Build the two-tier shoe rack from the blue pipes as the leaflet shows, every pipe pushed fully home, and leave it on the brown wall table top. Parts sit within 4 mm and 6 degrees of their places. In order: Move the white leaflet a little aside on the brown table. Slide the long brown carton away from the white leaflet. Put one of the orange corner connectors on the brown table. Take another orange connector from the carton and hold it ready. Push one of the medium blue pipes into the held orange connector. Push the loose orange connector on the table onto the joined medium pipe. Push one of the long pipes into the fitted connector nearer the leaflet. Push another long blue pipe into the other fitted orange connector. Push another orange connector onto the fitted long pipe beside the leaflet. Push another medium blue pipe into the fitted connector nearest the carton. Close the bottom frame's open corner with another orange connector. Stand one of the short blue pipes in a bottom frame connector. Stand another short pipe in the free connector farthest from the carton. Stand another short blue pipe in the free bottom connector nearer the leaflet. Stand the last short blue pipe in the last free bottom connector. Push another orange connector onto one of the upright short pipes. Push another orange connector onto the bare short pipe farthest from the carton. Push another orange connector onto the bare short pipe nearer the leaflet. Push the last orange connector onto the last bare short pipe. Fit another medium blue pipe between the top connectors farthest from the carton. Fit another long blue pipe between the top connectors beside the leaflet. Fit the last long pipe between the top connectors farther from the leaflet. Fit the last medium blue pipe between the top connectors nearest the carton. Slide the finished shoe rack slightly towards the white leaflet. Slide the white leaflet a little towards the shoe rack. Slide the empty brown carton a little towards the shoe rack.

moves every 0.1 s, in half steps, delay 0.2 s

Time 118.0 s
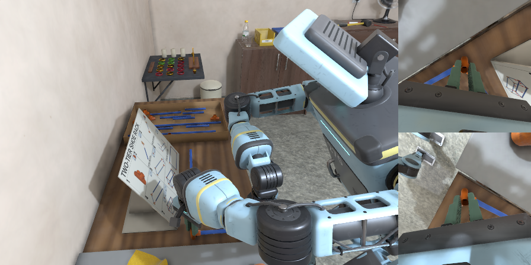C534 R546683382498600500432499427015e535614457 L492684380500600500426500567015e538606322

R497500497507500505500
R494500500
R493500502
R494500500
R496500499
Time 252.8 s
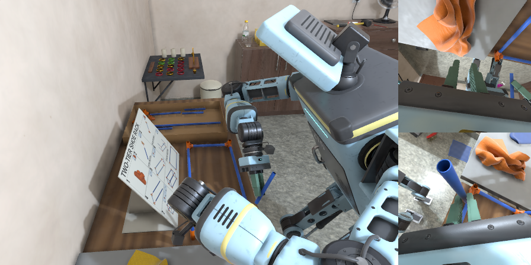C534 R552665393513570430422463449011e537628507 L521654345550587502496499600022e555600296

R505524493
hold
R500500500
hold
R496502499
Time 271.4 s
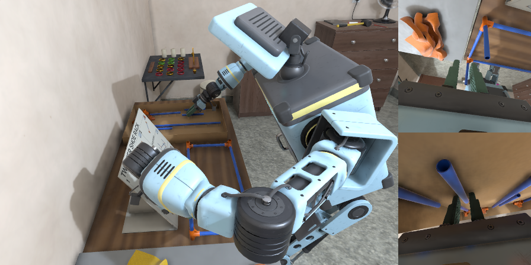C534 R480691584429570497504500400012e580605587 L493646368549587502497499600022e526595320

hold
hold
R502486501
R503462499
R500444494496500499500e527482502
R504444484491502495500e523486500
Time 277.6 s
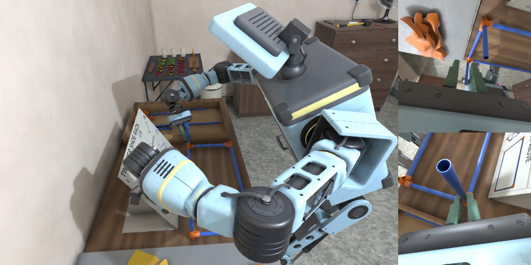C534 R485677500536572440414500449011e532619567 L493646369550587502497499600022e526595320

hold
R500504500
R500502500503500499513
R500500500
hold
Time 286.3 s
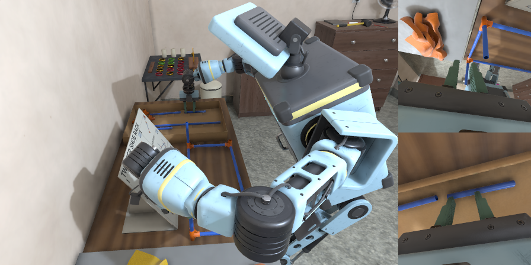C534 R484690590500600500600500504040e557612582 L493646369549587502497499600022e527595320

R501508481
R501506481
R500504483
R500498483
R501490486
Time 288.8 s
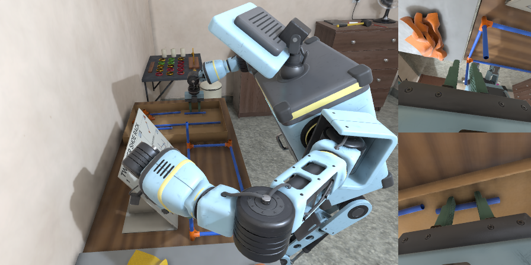C534 R491692592500600500600500504040e564611584 L493646369549587502497499600022e527595320

R501498481
R500498483
R500500483
hold
hold
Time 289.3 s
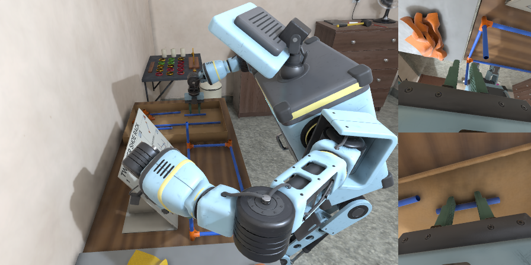C534 R491692587500600500600500504040e564611584 L493646369550587502497499600022e527595320

R500500500
hold
hold
R499478502499506504500
R497458503499514508479
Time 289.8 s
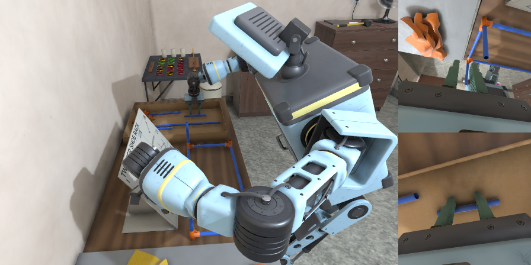C534 R491692587500600500600500504040e564611584 L493646369550587502497499600022e527595320

R494456500498534516500
R491468495494552526500
R490478492488560530500
R488482491486562531500
R488484491482560530500
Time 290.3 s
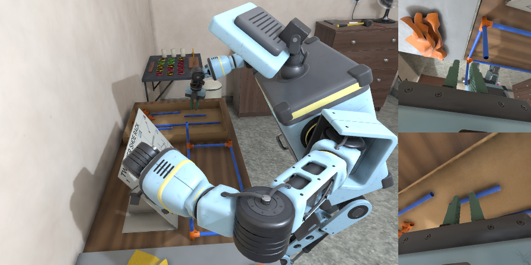C534 R490683586482598499593517468019e574606586 L493646369550587502497499600022e526595320

R488484491480558531500
R488484491475558531500e540490503 Le502500501
R490484492471558530500e538492502
R490484492469556531500e534492500
R490486492467552530500
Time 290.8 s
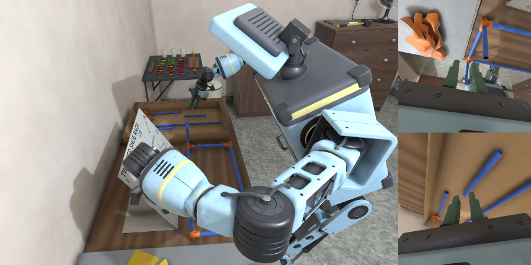C534 R486678584454589498553526419019e584602587 L493647369550587502497499600022e526595320

R491490490462550530500
R490494492461546530500
R493512495469534520500
R497528497480520512500
R499522497491510507500
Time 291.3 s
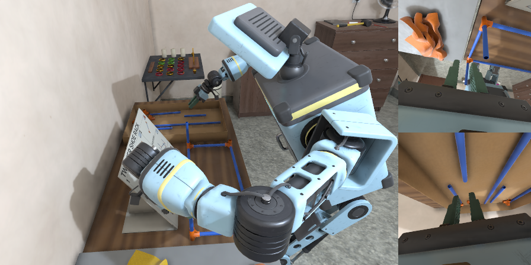C534 R484677582431573497508504400019e590600586 L493646369550587502497499600022e527594320

hold
R500500500500500500500
hold
hold
R499524497
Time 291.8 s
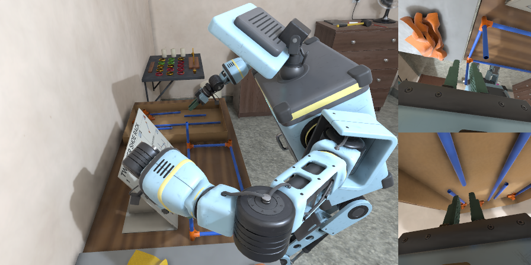C534 R484680581429570497504500400019e589601587 L493646369549587502497499600022e527594320

R497546497501498498500
R496544499
R500534500500500500500
R502530501
R500528500
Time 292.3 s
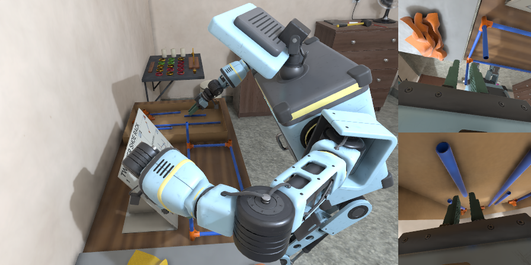C534 R483689581430571497505500400019e585604587 L493646369550587502497499600022e526594320

R500518500
hold
R502512501501500498481
hold
hold
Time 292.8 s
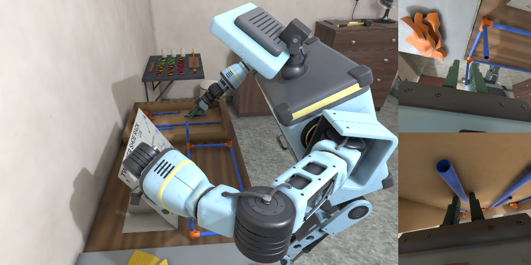C534 R483691581428570497505500400018e583605587 L493646368549587502497499600022e527594320

R502512501500500496500
hold
hold
hold
R501488503
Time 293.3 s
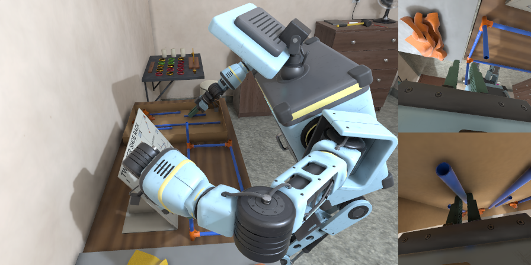C534 R483691581429570496505500400011e583605587 L493646368549587502497499600022e526594320

R501466503
R500448500
R501442498
R501438498
R500434500
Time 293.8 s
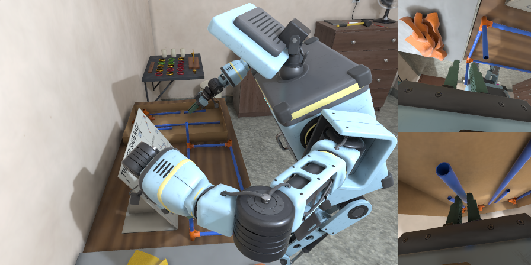C534 R483681581430571497505500400011e588601587 L493646369549587502497499600022e526594320

R501420498e536488497
R504410489500502496500
R518422464502504484500
R531444437503504471500
R540472419504504461500
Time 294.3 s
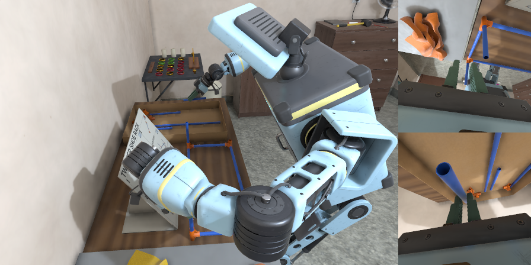C534 R485660577434575498504500400011e596597586 L493646369549587502497499600022e527594320

R545494410506506457500
R549504407507508455500
R551506406507508453500
R551506406507508453500
R551506406507508453500
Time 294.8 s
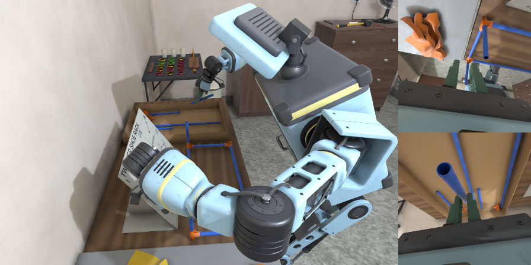C534 R498656553467594506499506400011e584599587 L493646369550587502497499600022e526594320

R551506406507508453500
R549504405508508456500e383534474
R549500405508508456500e381530463
R552500404509508454500e378526449
R552502404512508453500e381512441
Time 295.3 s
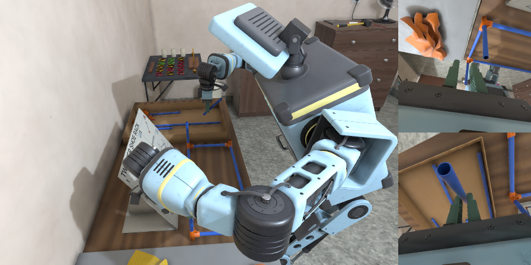C534 R512657528508599514496515401011e555609581 L493646369549587502497499600022e527594320

R550498404511508455500e389494433
R550496404510508457500e399484429
R550496404510508457500e406474423
R549500405513508456500e412474417
R547508411512508458500e425500411
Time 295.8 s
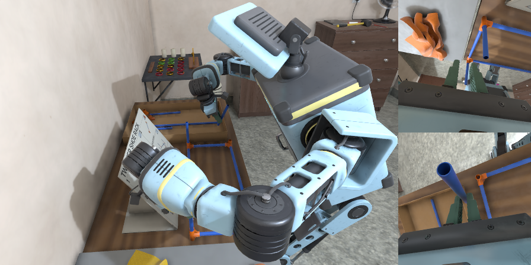C534 R526656503549584523498527404011e526607563 L493646369550587502497499600022e526594320

R536532430508506469500e449528431
R524558454505506481500e471544452
R512562479502504490500e487540472
R503552493
R501532498
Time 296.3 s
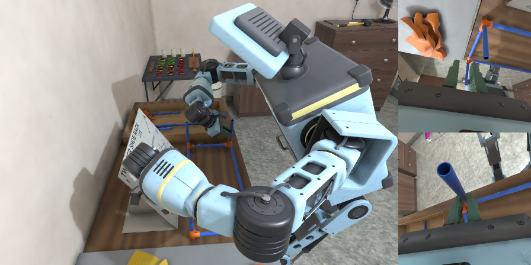C534 R535665487570567526502534406011e513613547 L493646369549587502497499600022e527594320

hold
hold
hold
R500502517502500501500
R500504534
R500504543501500503500
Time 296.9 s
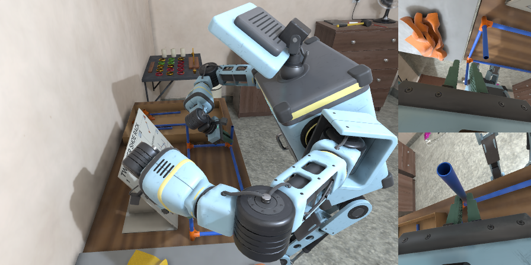C534 R535669487569567526502534406011e514615547 L493646369550587502497499600022e527594320

R502504544
R501504541
R501504535502500501500
R501502520
hold
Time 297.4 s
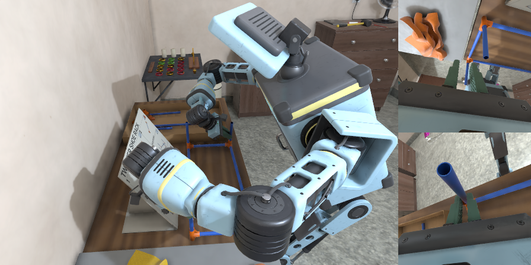C534 R535671498568568526501535406011e520614556 L493646369550587502497499600022e527594320

hold
hold
R502508501499500502500
R502516501499500504500
R502514501
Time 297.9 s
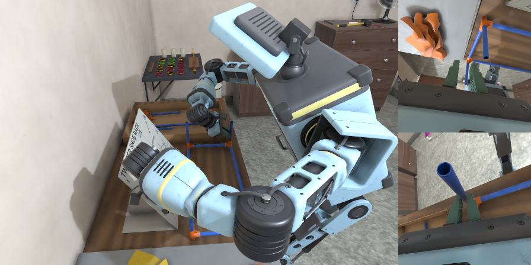C534 R535671500568568526501535406011e521614557 L493646369550587502497499600022e527594320

R500510500
R500508500
R500506500
R501504498
R500502496
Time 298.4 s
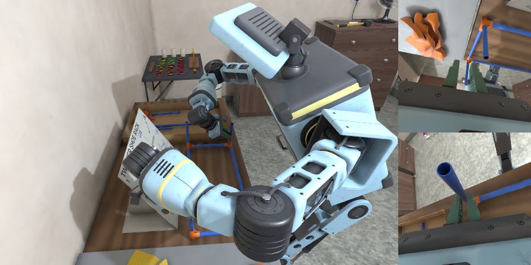C534 R535674500567569526500535406011e521615557 L493646369550587502497499600022e527594320

hold
R501500498497500501500
R501500503485500501500
R499502508475500499500
R500502511470500499500
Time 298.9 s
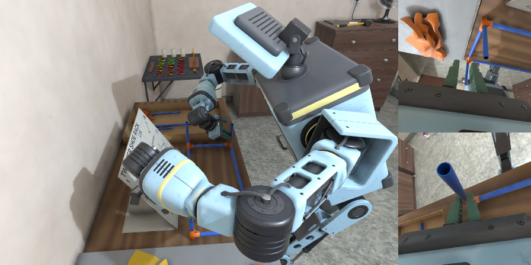C534 R535675499567570526500534406011e521615557 L493646369550587502497499600022e527594320

R500502511468500500500
R500502511470500499500
R499502508475500499500
R498502506485500501500
R499504502
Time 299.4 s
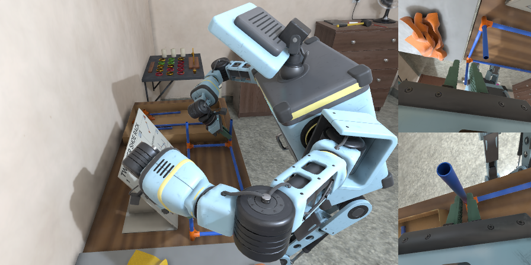C534 R535675502568573504501505400011e532616568 L493646369550587502497499600022e527594320

hold
hold
hold
R499504497
R497508497
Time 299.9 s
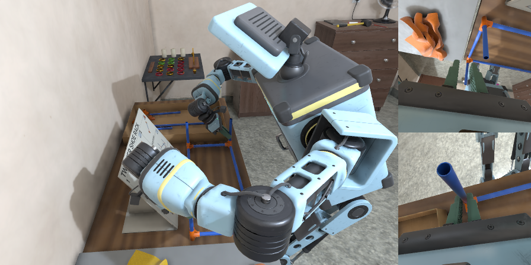C534 R535676502567574501501501400011e533616568 L493646369550587502497499600022e527594320

R497508497
R498508499
R500508500
R500506500
hold
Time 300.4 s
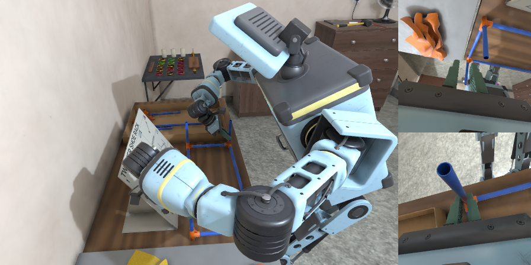C534 R535677502568574501501501400011e532617568 L493646369549587502497499600022e527594320

hold
R500504500
R500502500500500500513
hold
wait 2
R497496501 L500498500
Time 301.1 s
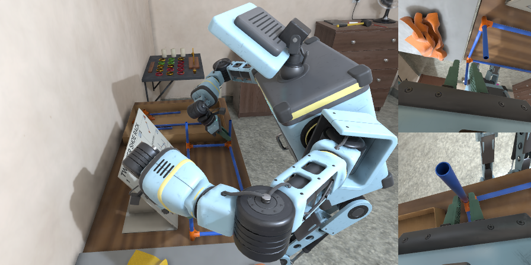C534 R535678502568573501501501400024e532617567 L493646369550587502497499600022e527594320

R487480499e496484500 L500484500
R477464500 L500470500e502474501
R472456500 L500466500e501472503
R475452499e494488498 L500470500e501482503
R479440498e497476503 L500482500
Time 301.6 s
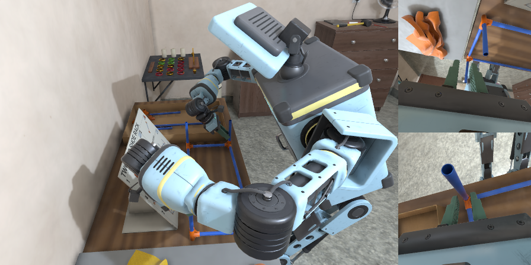C534 R532673502568574501501501400024e531614567 L493643369549587502497499600022e527592320

R487430499500500500500e496466500
R492430499
R498442499
R500468500
R500490500
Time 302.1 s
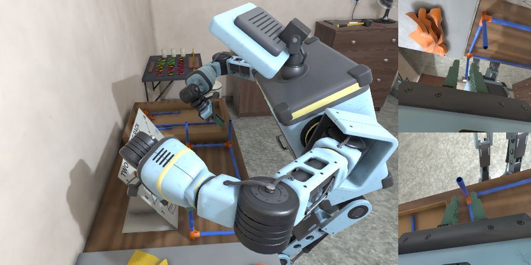C534 R527655502567574501501501400024e530606567 L493639369549587502497499600022e527589320

hold
hold
hold
B502497500
B506491500
B510484500
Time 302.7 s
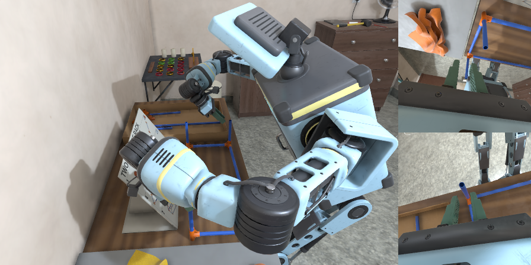C534 R527652502568574501501501400024e530606568 L493639369549587502497499600022e527589321

R498502506498500499500 B513478499
B517474499
B519470499
B521468500
B522466500
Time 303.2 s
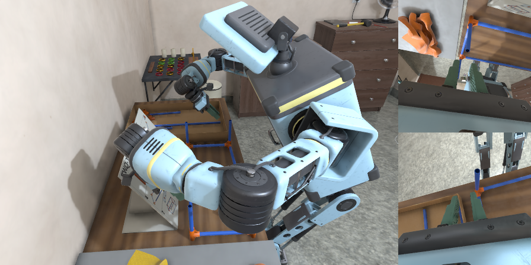C534 R519652514568574501501500400024e522606580 L485639381549587502497499600022e518589333

B521466499
B520468499
B519471499
B517474500
B514478500
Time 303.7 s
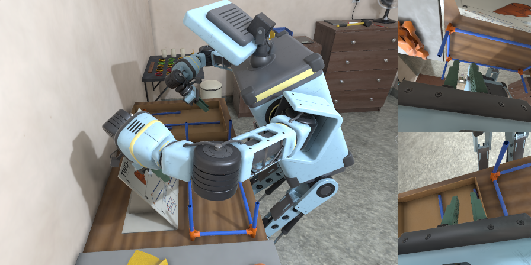C534 R508652531568574500500500400024e513606595 L474639398550587502497500600022e508589348

B510484500
B506491499
hold
hold
hold
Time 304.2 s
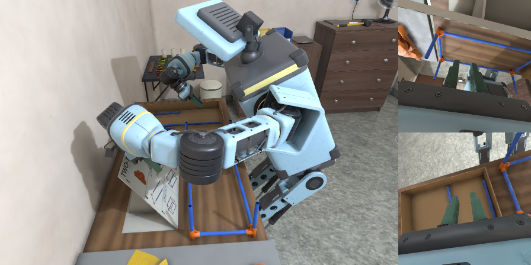C534 R502652540568574500500500400024e506606606 L467639407550587502497500600022e501589359

hold
hold
hold
hold
R474508511488486508500 L504492517496476505500
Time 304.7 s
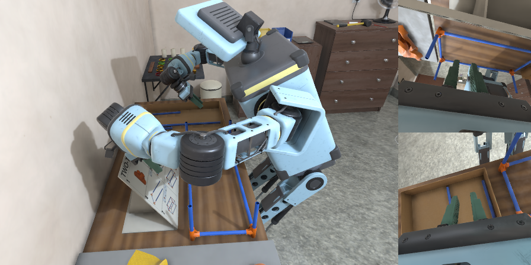C534 R502652540568574500500500400024e506606605 L467639407550587502497499600022e501589358

R445516526475472516500 L508482535493450508500
R426520536469460520500 L508478542493442508500
R414524540467452524500 L509478542493440506500e518482488
R409526540466448526500 L510478540494438504500e520480486
R409526540468446526500 L508478540496438500500e520484486
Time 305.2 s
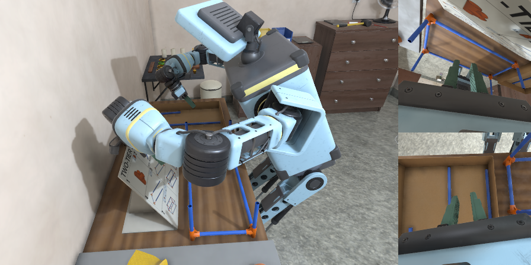C534 R487657547557582501529481406024e506607606 L469635415541590515457504590022e505586356

R409526542470444527500 L509478542498438499500e521490485
R407524541472442528500 L509476542501438498500e520488486
R407524541477442527500 L509474542502438494500e520486488
R407526541479440526500 L508476542504438491500e516488491
R407524541483440528500 L508478542506440490500e516490491
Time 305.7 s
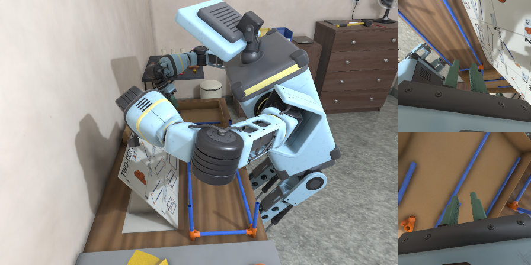C534 R462663558535594500577471443024e505609604 L472628427527590534414507551022e510582352

R405522540485440528500 L508476540507440488500e520490488
R407522541487438527500 L510476540508440484500e517494489
R408524539492438527500 L509474542511442483500e516492491
R413526537494442526500 L508474542514442482500e518488492
R423528532497448525500 L508474540515444478500
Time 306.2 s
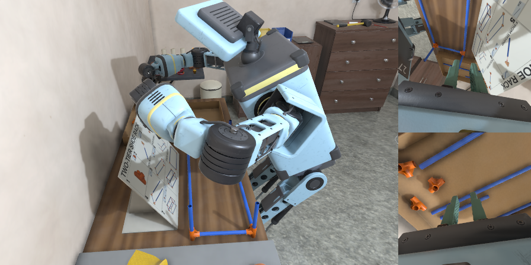C534 R437670570512599500599488499024e501611601 L474622438514584552402518497022e514580350

R451536522500466517500 L510476540516446476500
R480540507 L510476540516446474500
R494528500499496502500 L509474538516450474500
L509478533518458477500
L505486519512474485500
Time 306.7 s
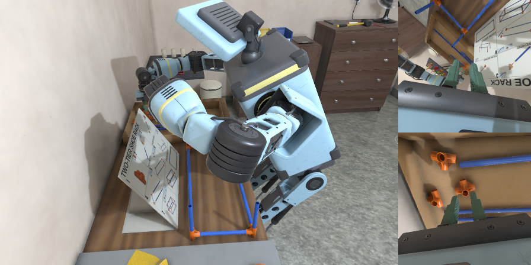C534 R426679575501600500597499525024e499614598 L477615450501574567422543455022e518577348

R500500500
hold
L500502500
hold
hold
R503518497502498501500
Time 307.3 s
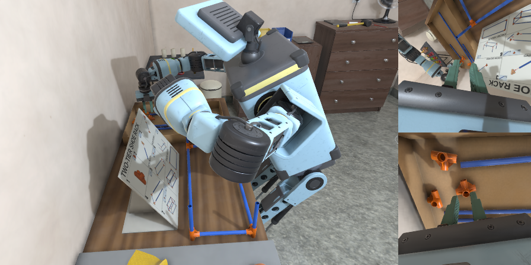C534 R426679574500600500597500525024e499614598 L478613452498571571430550448022e519577347

R507534494501496503500
R506536496499496502500
R502526501500498500500
R500516500
hold
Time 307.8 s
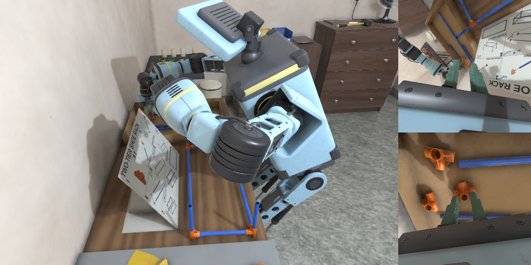C534 R427685574499600500596501527024e499616598 L478613452498571571430550449022e519577347

R500500500
R500498500500500500476
hold
R500502500
hold
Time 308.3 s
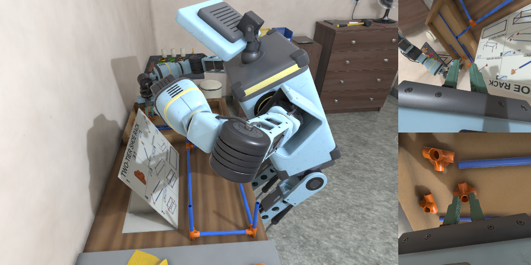C534 R426685574500600500596500527016e499617597 L478613452498571571430550449022e519577347

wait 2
R502482501 L493522512
R503460499500498500500 L486546525
R504446489497496501500 L483564534
R513448473494490500500 L481574538501498498500
R525454445487478499500 L483574538
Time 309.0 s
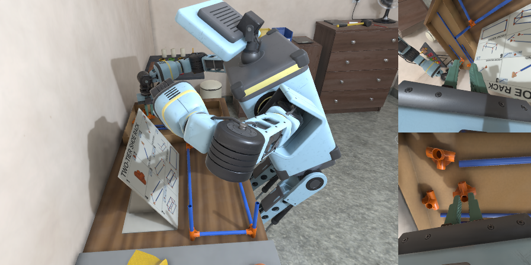C534 R427681574499600500596501528015e500615598 L476618455498571571430550449022e516578349

R538462418480468501500e513484516 L486564535
R545466406478464502500e514490514 L491548533e467500530
R548468403475462503500e511500511 L497534529
R546468402474462505500e508502507 L499518519
R546468402476462508500
